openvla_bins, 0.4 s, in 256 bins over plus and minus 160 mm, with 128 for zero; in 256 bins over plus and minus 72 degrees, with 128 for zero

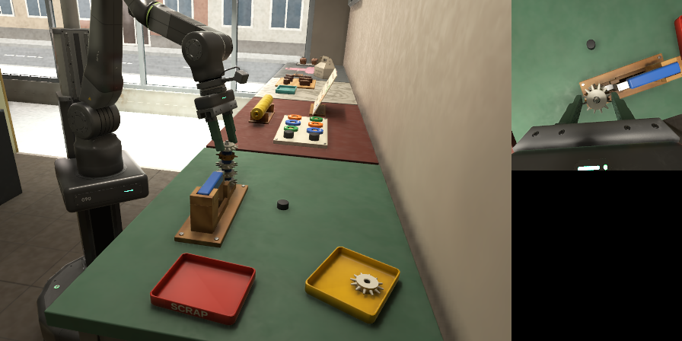R -72 -69 894, 22 94 26, -42 33 -84, 54. Base. Camera 1277, 4 -92 -38

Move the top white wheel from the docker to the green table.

128 104 127 128 128 128 112 128 128 128
